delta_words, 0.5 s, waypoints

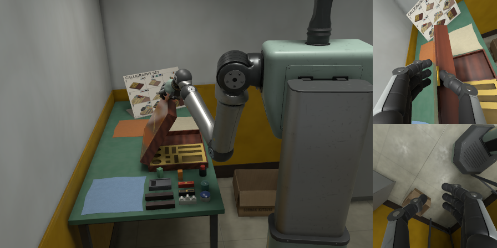R 668 725 1306, 0 100 0, -73 0 -68, 30, tips 0 -25 145, 23 23 147, 0 23 146, -23 23 146. L -110 531 1477, -35 60 72, 85 53 -4, 15, tips 0 17 145, 23 -15 146, 0 -15 147, -23 -14 146. Base. Camera 858, -2 42 91, 100 4 0

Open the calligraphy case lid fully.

R right 0 close 1t500500500i500500499m500500500r500499499 L left 67 up 19 near 5 tipaway 3 ccw 1 tipright 10 close 2t500498500i500500500m500500500r500500500 B500500500
